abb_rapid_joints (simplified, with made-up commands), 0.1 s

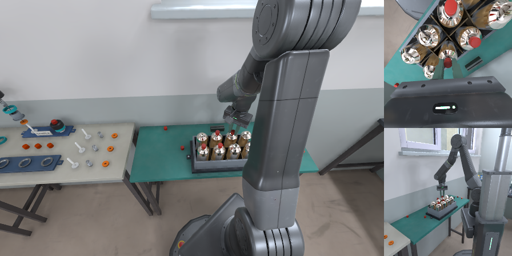R joints -55 35 101 0 45 41, 352 309 153, 0 0 -100, -26 97 0, 18. Torso joints 486. Base. Camera -118 61 745, 43 50 -75, 76 -65 0
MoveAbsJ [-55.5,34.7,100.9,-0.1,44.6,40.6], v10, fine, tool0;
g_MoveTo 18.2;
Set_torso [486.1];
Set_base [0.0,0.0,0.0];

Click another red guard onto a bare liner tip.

MoveAbsJ [-55.5,34.9,100.9,-0.1,44.5,40.6], v20, fine, tool0;
g_MoveTo 33.2;
Set_base [0.0,-0.1,0.0];
